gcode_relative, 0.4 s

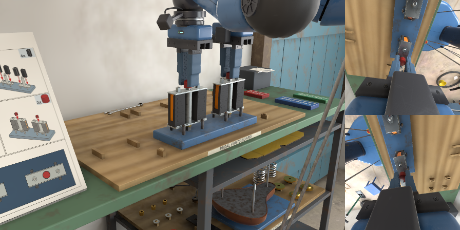R 415 -74 151, 0 0 -100, 100 0 0, 18. L 415 74 151, 0 0 -100, -100 0 0, 18. Base. Camera -136 627 311, 70 -64 -30, -67 -74 1

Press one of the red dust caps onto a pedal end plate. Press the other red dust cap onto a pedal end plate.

T1 G91 G1 X0.1 Y0.1 Z-5.5 A0.0 B0.0 C0.0 S10.6
T2 G91 G1 X0.1 Y0.2 Z-5.5 A0.0 B0.0 C0.0 S8.0
